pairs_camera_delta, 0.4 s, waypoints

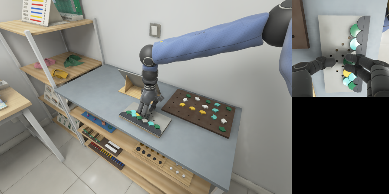R 16 96 816, -1 80 60, -61 47 -64, 22, tips 0 -23 159, 15 21 160, -15 21 160. Camera 630, 0 -78 -62

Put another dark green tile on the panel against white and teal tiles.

position x=+154 y=-44 z=+31 rotation rx=-0.5 ry=+12.7 rz=+10.3 grip=+1 thumb thumb_x=+0 thumb_y=-1 thumb_z=+0 index index_x=+0 index_y=+1 index_z=+0 middle middle_x=+0 middle_y=+1 middle_z=+0
